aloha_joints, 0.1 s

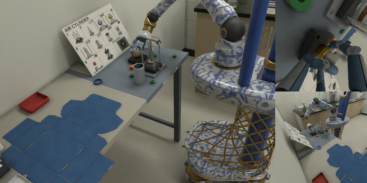R joints 32 56 29 88 31 58 -124, 563 80 859, -3 78 -63, -1 63 78, 47, tips 0 29 102, 30 14 147, -29 14 147. Torso joints 505. Base. Camera -215 1106 1580, 49 -62 -61, -82 -56 -10
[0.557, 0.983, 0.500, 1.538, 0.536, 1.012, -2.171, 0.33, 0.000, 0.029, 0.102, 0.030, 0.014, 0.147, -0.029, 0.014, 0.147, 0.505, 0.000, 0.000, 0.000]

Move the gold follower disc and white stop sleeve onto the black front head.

[0.558, 0.982, 0.500, 1.539, 0.536, 1.012, -2.171, 0.41, 0.000, 0.029, 0.102, 0.039, 0.019, 0.147, -0.038, 0.019, 0.147, 0.505, 0.000, 0.000, 0.000]
